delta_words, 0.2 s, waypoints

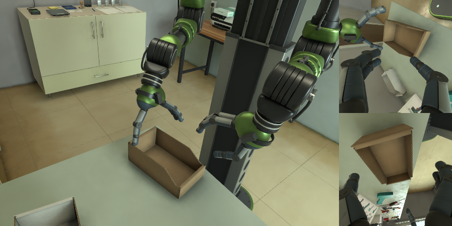R 6 468 593, 26 95 -15, 75 -10 65, 126, tips 0 -88 138, 12 87 139, -12 87 139. L 143 394 472, -63 66 40, 56 75 -36, 63, tips 0 41 146, 12 -39 147, -12 -40 147. Base. Camera 592, 5 56 83, 100 -9 0

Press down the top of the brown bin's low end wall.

R left 5 up 24 away 26 tipaway 3 cw 7 tipright 7t500500500i500500500m500500500 L right 6 up 11 near 3 ccw 1 tipright 1 open 6t500503500i500497500m500497500 B500500500
